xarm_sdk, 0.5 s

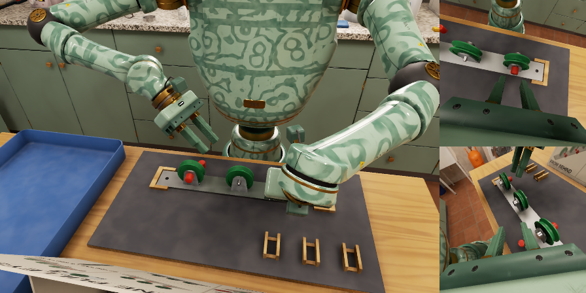R 346 -88 81, 26 72 -64, 94 -34 0, 34. L 462 108 62, -55 -3 -83, 0 100 -4, 32. Base. Camera 894 58 522, -76 -16 -62, -19 98 -2
right.set_servo_cartesian([345.5, -87.6, 81.1, -180.0, -49.9, 70.4])
right.set_gripper_position(263)
left.set_servo_cartesian([461.7, 108.0, 61.7, -177.4, -33.6, 178.5])
left.set_gripper_position(244)
base.move(0.0, 0.0, 0.0)

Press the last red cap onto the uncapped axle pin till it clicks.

right.set_servo_cartesian([344.7, -118.7, 60.9, -180.1, -49.5, 66.6])
left.set_servo_cartesian([461.8, 108.2, 61.6, -177.4, -33.6, 178.5])
base.move(0.0, -0.2, 0.0)
